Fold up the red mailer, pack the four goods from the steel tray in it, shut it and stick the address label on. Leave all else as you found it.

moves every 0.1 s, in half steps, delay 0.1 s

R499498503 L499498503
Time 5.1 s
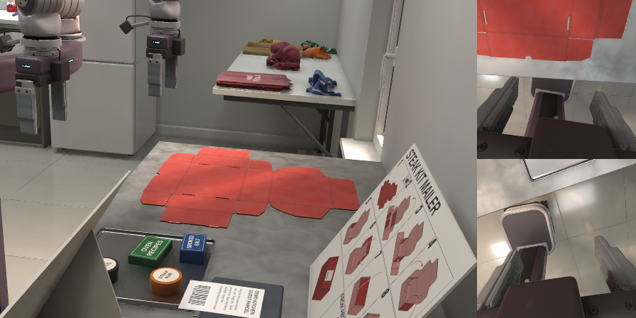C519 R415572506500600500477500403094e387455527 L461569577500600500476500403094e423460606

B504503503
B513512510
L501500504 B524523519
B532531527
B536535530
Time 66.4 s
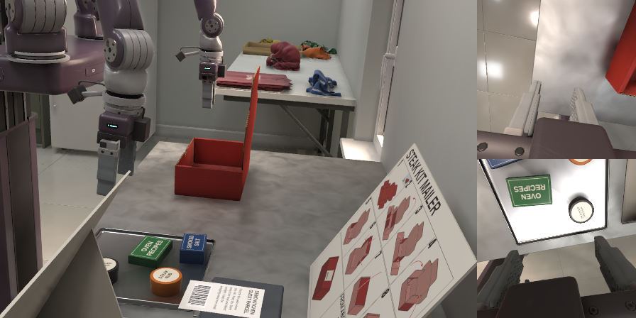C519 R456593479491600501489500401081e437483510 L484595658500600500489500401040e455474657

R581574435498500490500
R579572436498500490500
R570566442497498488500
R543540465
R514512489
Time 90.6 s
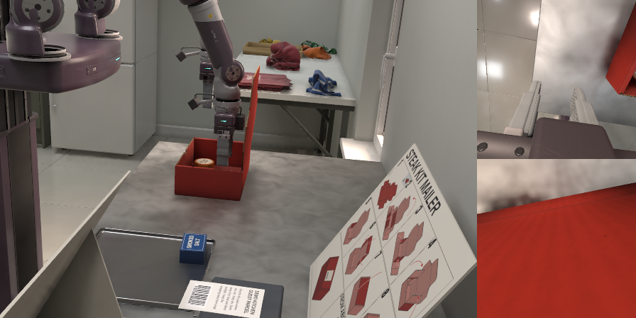C519 R499612596501600500490500401066e463499585 L485595658500600500489500401040e455474657

R472436418499520502500
R471476386499536502500
R470496374500548502500
R467502372500556502508
R467504372498558500500
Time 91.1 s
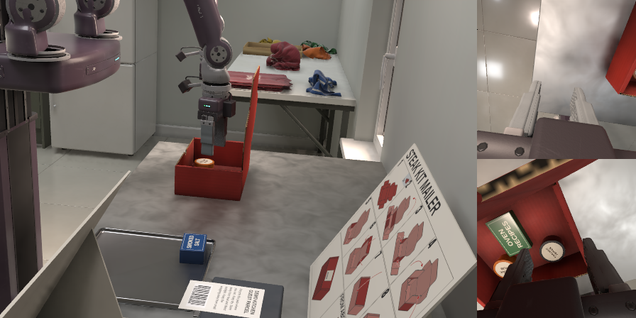C519 R491601567501600501456501410074e458482565 L485595658500600500489500401040e455474657

R467506372498558500500
R473508371498558500500
R482514371498558500500
R492520370499558502500
R500524370499558502500
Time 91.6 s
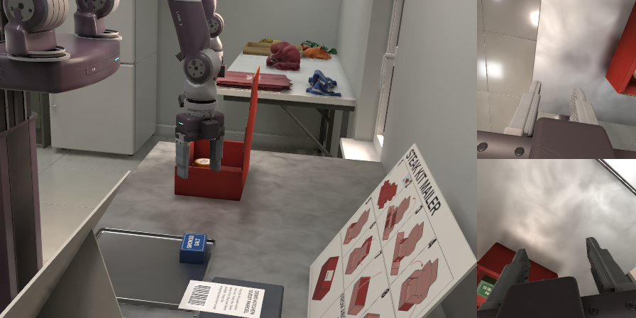C519 R486604536501600501419501441074e456483546 L484595658500600500489500401040e455474657

R502526372498558500500
R502526372496560499500
R502528372496560501500
R503526382498554500500
R501514426498534499500
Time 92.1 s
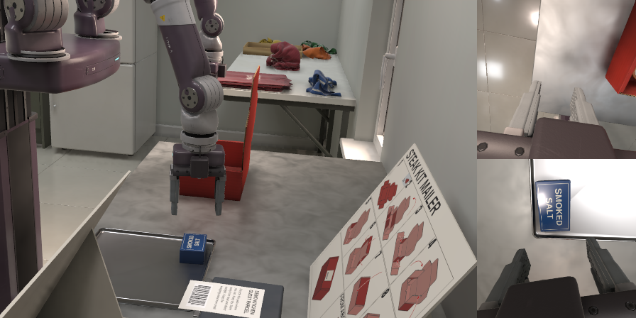C519 R487612501500600501400500492074e455495524 L485595658500600500489500401040e455474657

R500502473
hold
hold
hold
hold
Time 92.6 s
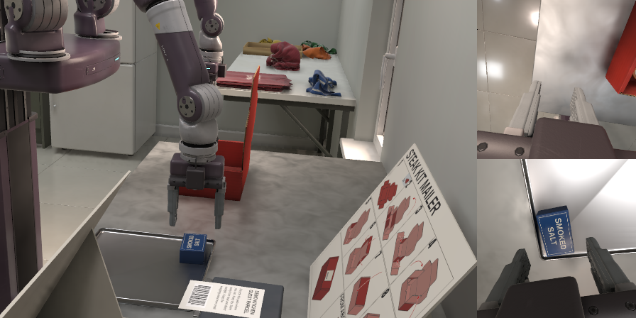C519 R487613495500600500400500502074e454499519 L485595658500600501489500401040e455474657

hold
R499498502
hold
R499498502
hold
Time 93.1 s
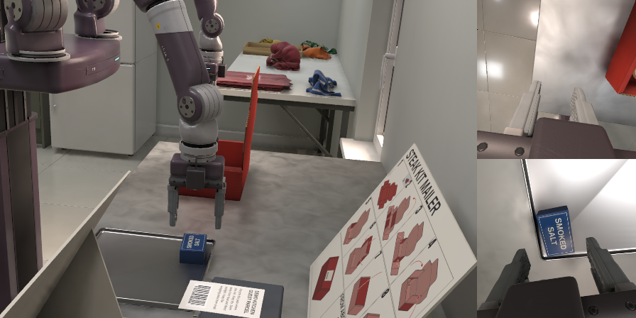C519 R487613495500600500400500502074e454499519 L485595658500600501489501401040e455474657

hold
R496526499
R494550499500502500500
R494552499
R496538499
R496518501
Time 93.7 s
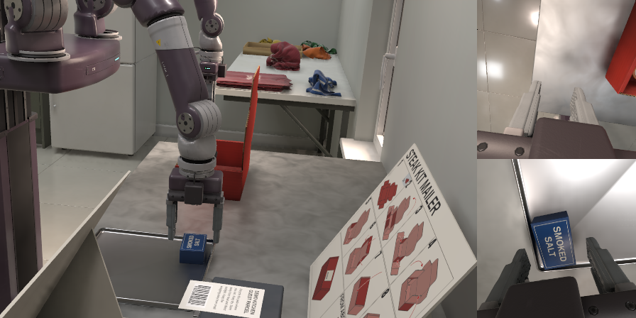C519 R487621495500600500400500503074e455506518 L485595658500600501489501401040e455474657

R496504501
hold
R498498500500500500465
hold
hold
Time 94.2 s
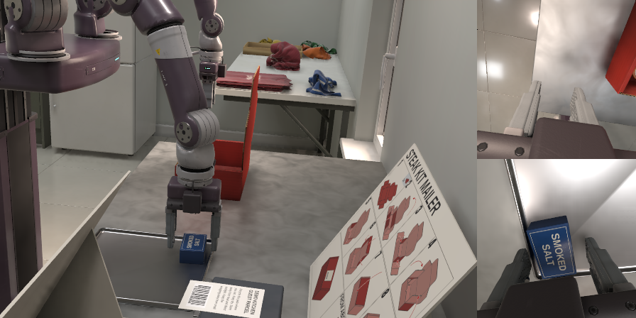C519 R486624495500600500400500503044e456509517 L485595658500600501489501401040e455474657

R499498502
hold
R499498502500500500494
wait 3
R498448509500494500500
R497402523500482500500
R496408561500462500500
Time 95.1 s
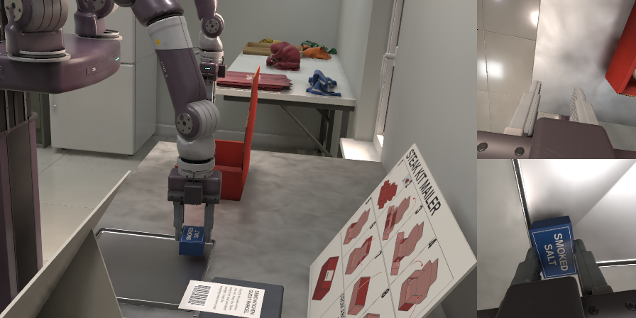C519 R487617496501600500400501499044e455505518 L485595658500600501489501401040e455474657

R495438598500444502500
R495460616500436502500
R496470622500436502500
R497474624502434500500
R497476624502434500500
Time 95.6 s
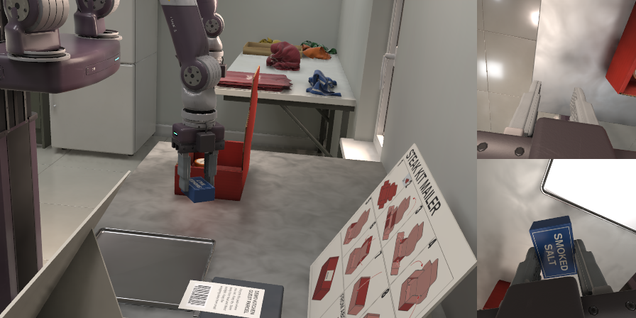C519 R486603527500600499418500443044e455484539 L485595658500600501489501401040e455474657

R503480623502434501500
R511484623502434501500
R523490622502434500500
R531494622502436500500
R533498622502442500500
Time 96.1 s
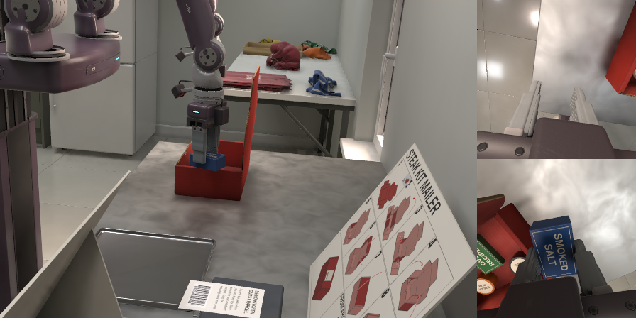C519 R489600556500600499461499408044e456481556 L485595658500600501489501401040e455474657

R534506615502450500500
R532538589502470500500
R524574558
R515590527
R506586507
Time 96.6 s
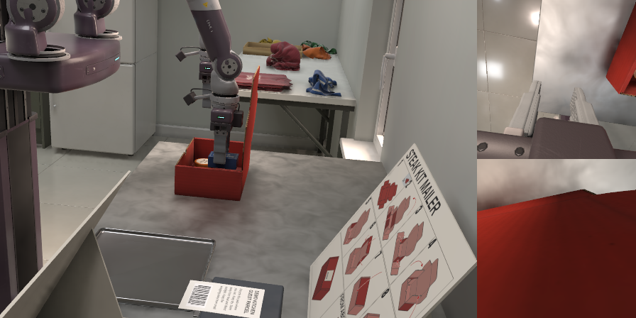C519 R498611580499600499489499401044e462492573 L485595658500600500489500401040e455474657

R500564500
R498542499500500498514
R498520499500500498511
hold
hold
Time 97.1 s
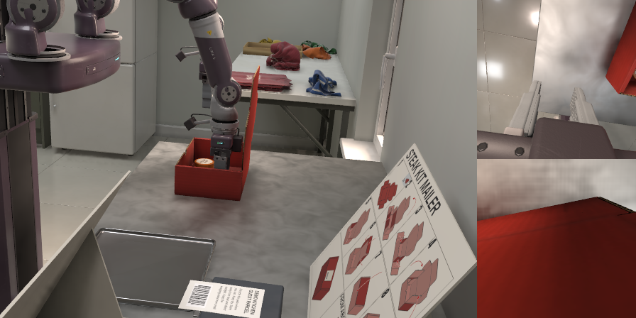C519 R498624580500600500489500401055e466505575 L485595658500600500489500401040e455474657

hold
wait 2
R495452505
R493406512
R490390517500500498500
R487392522499500496460
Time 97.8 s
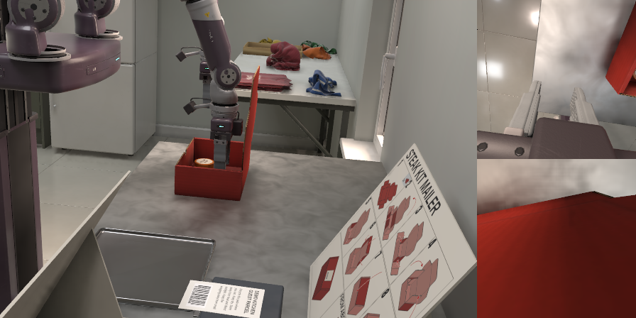C519 R497611581501600500489500401055e464496575 L485595658500600500489500401040e455474657

R487394522501500494460
R486394520500500492460
R490392517498498490484
R493390514498498490500
R504390507500500490500
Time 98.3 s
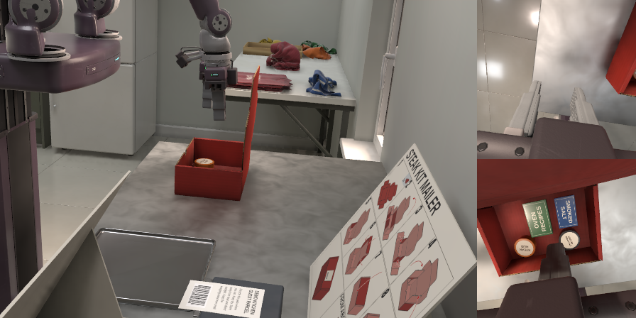C519 R495582587510599499490500401000e449473576 L485595658500600500489500401040e455474657

R516392498500500490500
R525392494498500490500
R533396492498500490500
R553416489
R571444489500500498500
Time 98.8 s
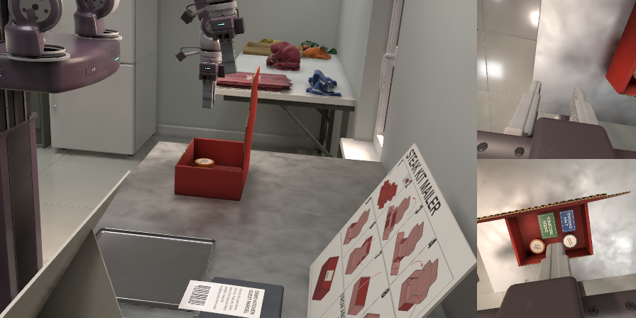C519 R502554586520598498490500401000e436458573 L485595658500600500489500401040e455474657

R574488491
R560522492
R528528495
R498518499
R482512500
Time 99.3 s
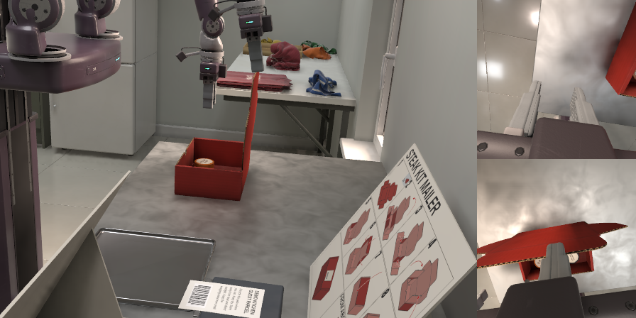C519 R516555584520598498490500401000e445464573 L485595658500600500489500401040e455474657

R476510502
R472514503
R466518502
R456526504
R444532505
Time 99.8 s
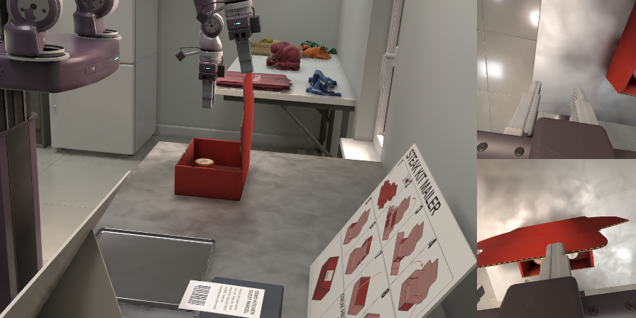C519 R508555585522598498490500401000e440461573 L484595658500600500489500401040e456474657

R432542506
R430550507
R453560503
R480566501
R501566498501500506500
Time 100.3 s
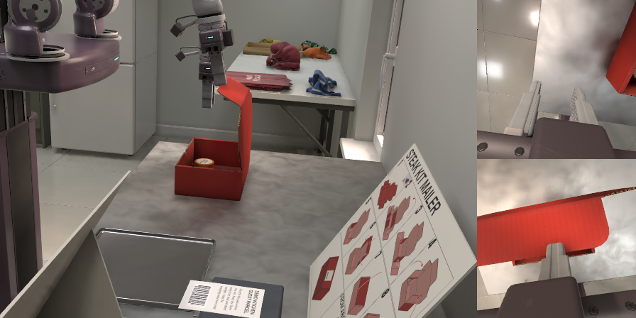C519 R494566587521598498490500401000e435460574 L484595658500600500489500401040e455474657

R519560495500500508500
R523550494500500508500
R519540495500500508500
R518530496500500508500
R509522494502500508500 L504498499498500499540
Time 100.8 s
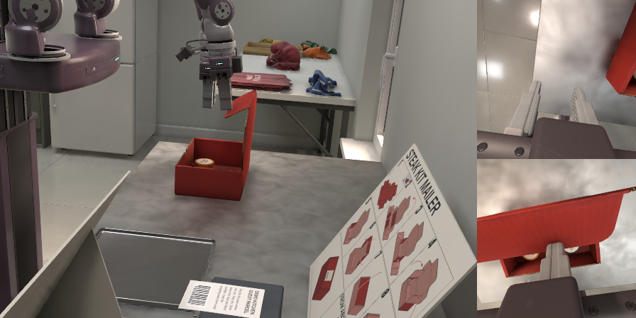C519 R500580586512599498490500401000e448471576 L485595658500600500489500401040e455474657

R469512481 L536490497489498498540
R427508460 L573484495481494498540
R430506430 L587480496479494497524
R453508404498502500540 L589478495478494495500
R470506392502502501540 L591480495476492495500
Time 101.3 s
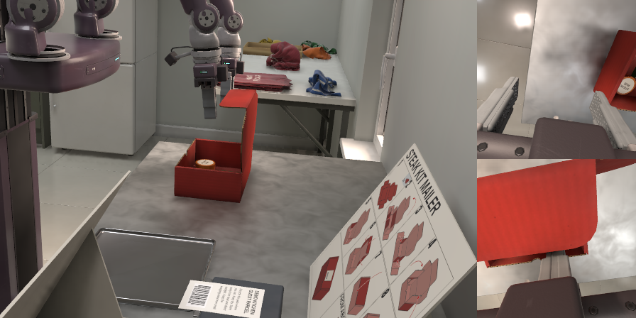C519 R488583572511599499490501401000e444467568 L503591658502599485493485401094e461478662

R480506390506502501540 L589482493476492495500
R489508392512504499540 L572484481480494494500
R495508394518506500540 L548486470484496494500
R519508399522506499540 L523490476491498496500
R546508409524506498540
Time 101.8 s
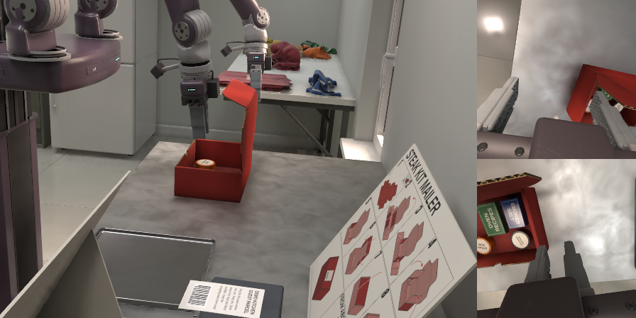C519 R487585544511598514486516402040e444471547 L520588653506595469497470405094e467484664

R567508420522506499540
R578506438520506499532
R573502479514504499500
R559498517
R534496523
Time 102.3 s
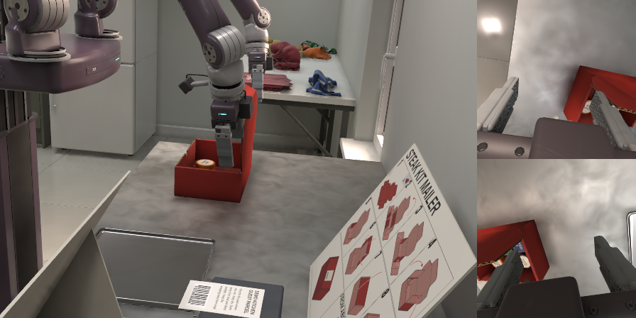C519 R506587533512595529482531407093e454483536 L520588652506595469497470405094e467484664

hold
R500496502
hold
L499500496
R494498501500502498500 L500500482
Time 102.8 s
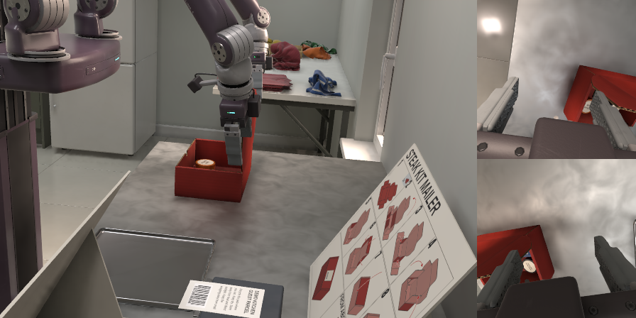C519 R507587534513595529482531407093e455483537 L520588653507595469497469405094e467484664

R490498502500504498500 L498498466500502500500
R483498508 L491496469
R479498513 L479498482
R472498519 L469500489
R467498524 L462500486
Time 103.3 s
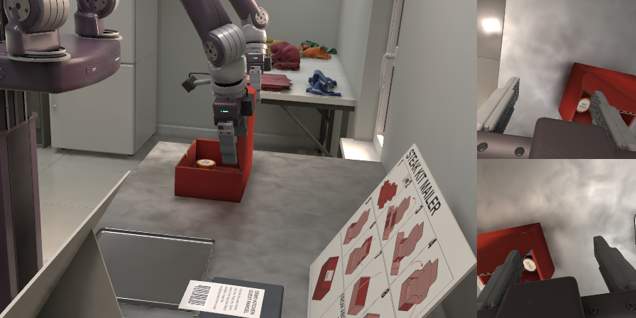C519 R504587535514595528481530407092e453481537 L518588647507595470497470405092e466482661

R466498529 L459498483
R466500531 L458500479
R469500534 L462500472498502500500
R474500539 L465500467
R484498545 L472500461
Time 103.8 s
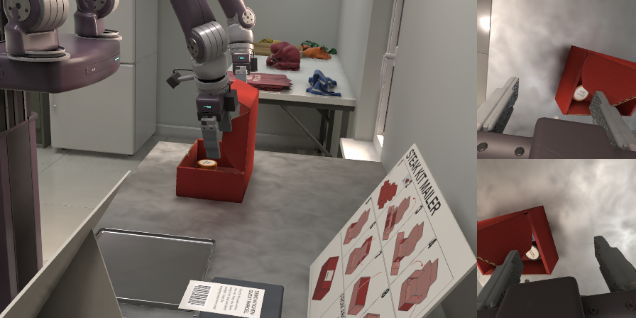C519 R496587543514595528481530407093e449477541 L508588642507595469496470405094e462478658

R490498545 L480498458
R498498542 L486498458
R501498531 L495498470
R501498494 L503498505
R498498457 L510498543
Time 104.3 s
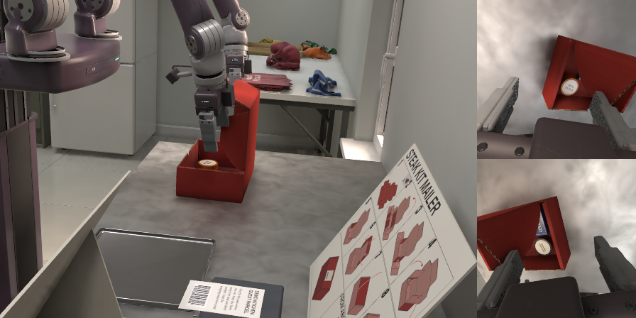C519 R494587553514595528481530407093e448475547 L504588633506595470496470405094e460477653

R506498437 L521498561
R520500436 L533500560
R537500456 L545500534
R549500482 L551500506
R543498506 L539498482
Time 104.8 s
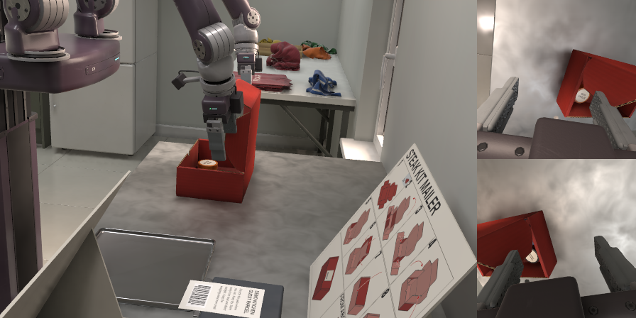C519 R502587539513595529481531407093e452480539 L515588644506595469496469405094e465481660

R527498520 L520498473
R510496518 L506496480
hold
L498498500
hold
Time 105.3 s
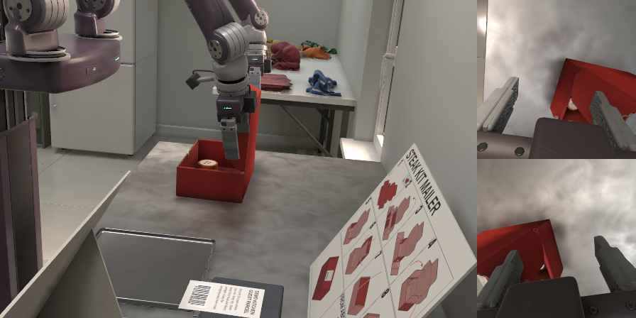C519 R506587542514595528481531407093e454481541 L518588640506595469496469405094e466482657

hold
hold
R500498510500502500500 L506496484
R503498520500504500500 L511496471500504500500
R498500525 L503498468
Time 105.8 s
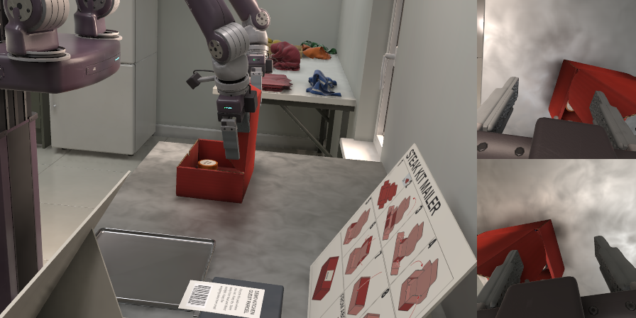C519 R506587544514595528480531407093e454481542 L519588638506595469496469405094e467483657

R492500527 L490498474
R492498529 L484496475
R494496526 L484498477
R488500519 L484500483
R479504513 L475504491
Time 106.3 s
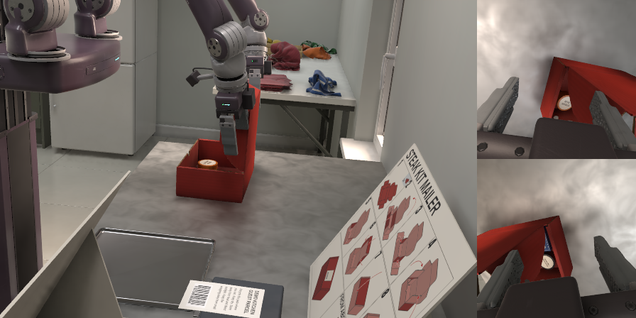C519 R505587550514595528479530407093e453479545 L517588631506595469494470405093e466482652

R463506511502500501500 L463506499
R451508512 L449510502
R443514511 L443516503
R441522512 L441522504
R446530513 L443530503
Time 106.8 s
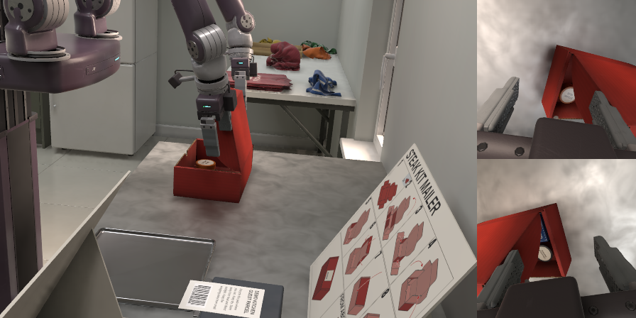C519 R494589552515595528478531407092e449477546 L507590633507595469495469405093e462479653

R447536513 L445538503
R453546511 L451546501
R459552510 L457552500
R467552508 L467552500
R473548506 L473550498
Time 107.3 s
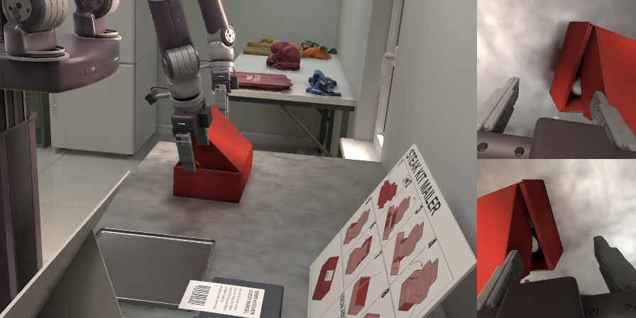C519 R482601554515595529478531408092e447482546 L494601634506595469495469405093e460483653

R479544505 L479546499500500500500
R482536500496498501460 L482536504
R479496472487494505460 L494498528
R475454448474492512460 L505458548500504500500
R479432462469490516483 L506440535504518499500
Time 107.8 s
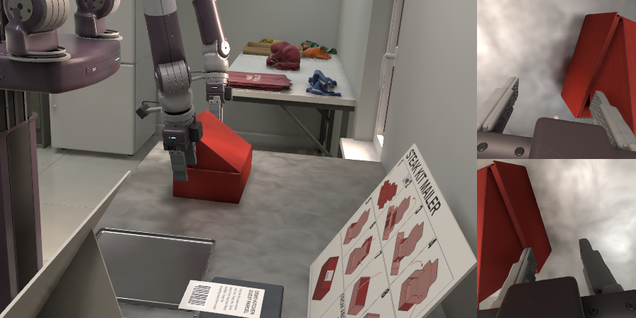C519 R476604549509598520480521404051e448483545 L492605639506595469494469405094e459487657

R484428492469490516500 L505436511507534496500
R487434505470490513500 L505432497509546494500
R493462504481494507500 L508420492511560493500
L505408486515572492500
R498498499 L505408476514576490500
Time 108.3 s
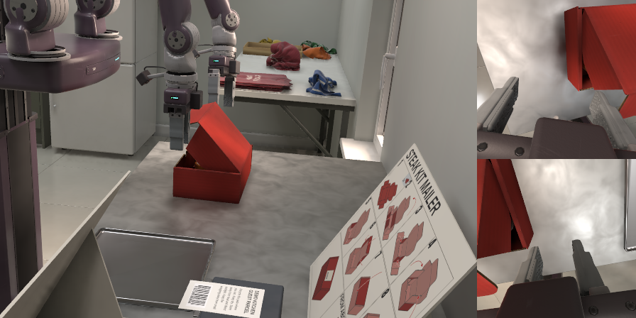C519 R474591548501600500486500401040e450469552 L494585639499597476448479417094e454472654

L503418462514578490500
L496444439514578490500
L491468420514578490500
L487486411514578490500
L486496407514574490500
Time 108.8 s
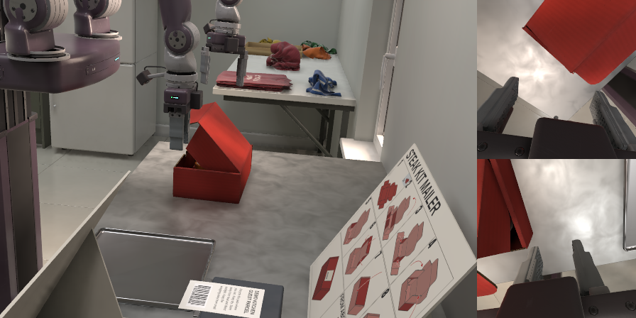C519 R474591548500600500486500401040e450469552 L494572622496600492404494473094e448466641

L486498405512568491500
L486498407508558492500
L486498405503534495500
L485500413
L490500449
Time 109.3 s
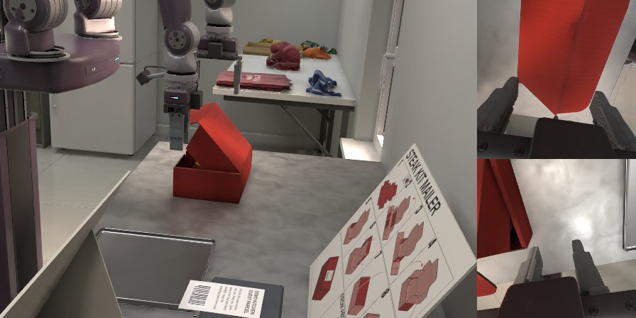C519 R474591548500600500486500401040e450469552 L491572598500600501401500514094e446469629

L494498485498500500500
hold
L499498504
hold
hold
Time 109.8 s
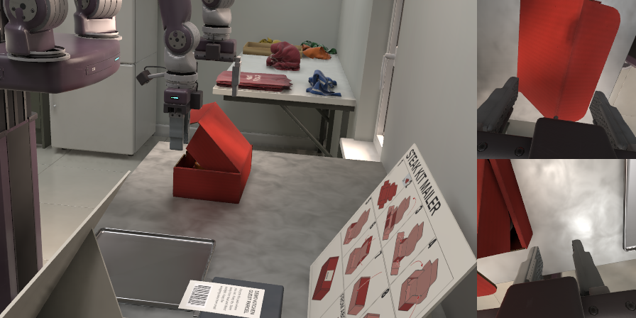C519 R474591548500600500486500401040e450469552 L490572594500600500401500514094e446470625

L482518500
L457548500
L451566501
L467572502
L478560503
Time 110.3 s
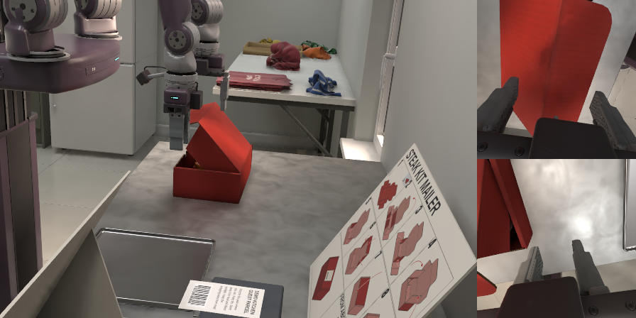C519 R474591548500600500486500401040e450469552 L482583594500600500401500514094e446472623

L480540503
L478526503
L477522506
L487518505499500494500
L504516501497500486484
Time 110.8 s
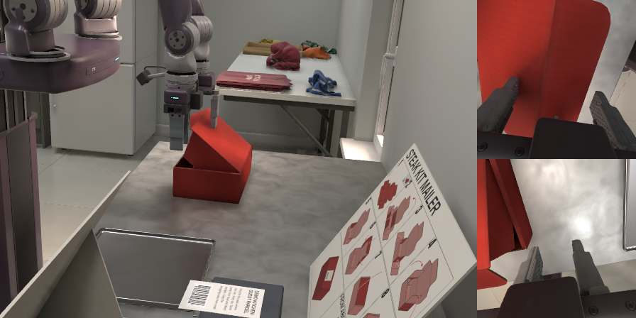C519 R474591548500600500486500401040e450469552 L477593595501600500401501514094e447478620

L515514501497500480500
L518510500496500476480
L518508498496500476500
L516508498496500476490
L516508496496500476489
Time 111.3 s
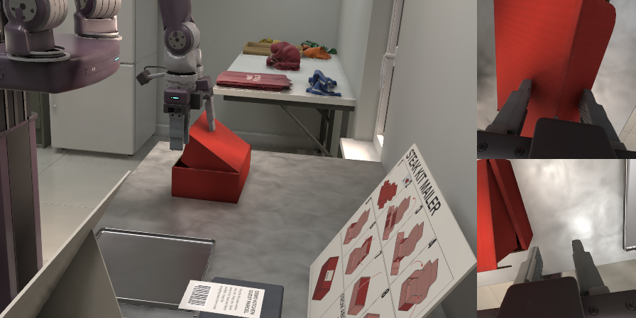C519 R474591548500600500486500401040e450469552 L482597594520598497403521514054e444480620

L514508497496500476493
L508504500496500482500
hold
hold
L502502501
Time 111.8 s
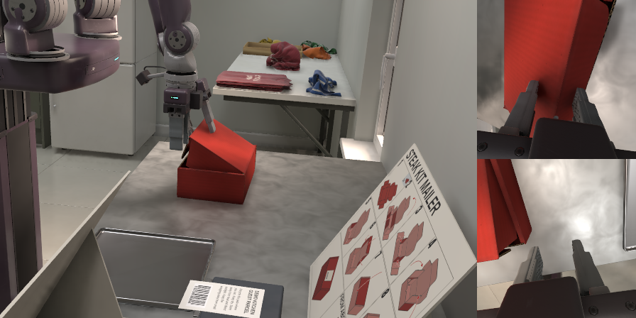C519 R474591548500600500486500401040e450469552 L484598594534594494407534513046e437486624

L508514500502498500500
L512526499
L504528501
L491528504
L483538506501500504500
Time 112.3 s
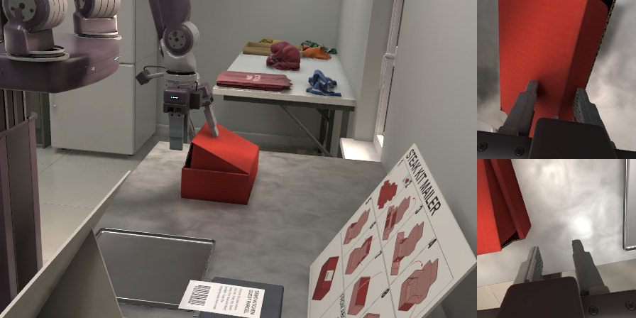C519 R474591548500600500486500401040e450469552 L486601593535594495407535512048e438489623

L477548506503502512509
L471558507505502519500
L471560507506500525510
L484528502503500520500
L489518505501500514500
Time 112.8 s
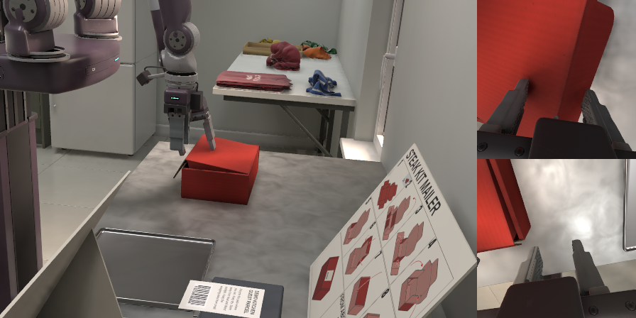C519 R474591547500600500486500401040e450469552 L481611594524597498404524513070e444493618

L493516506
L493518506
L493516506
L493516506
L493516506
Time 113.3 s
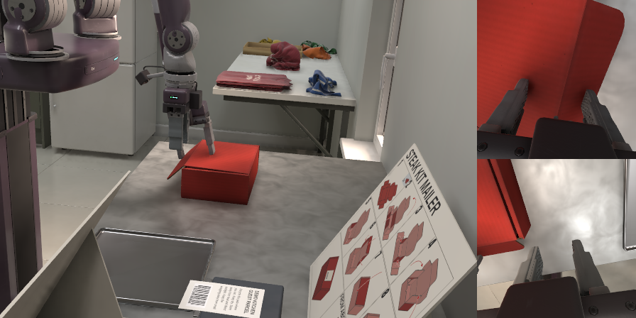C519 R474591548500600500486500401040e450469552 L481612594523597497404523513071e445494617

L493510506
L494472508
L493432512501496506500
L499418529498474507500
L502432553494448510500
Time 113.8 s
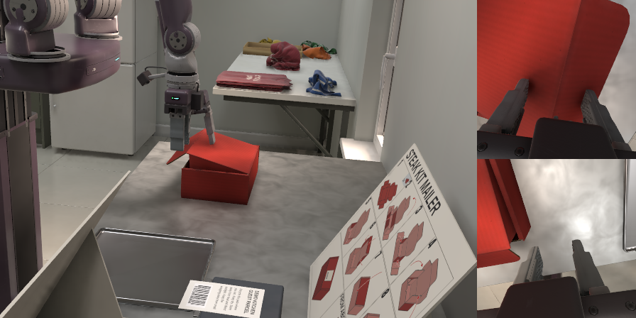C519 R474591547500600500486500401040e450469552 L481603595521598498403522509070e444487618

L508458570492428510500
L513478579494418510500
L514488583495414512500
L512488584493412512500
L510490584492412510500
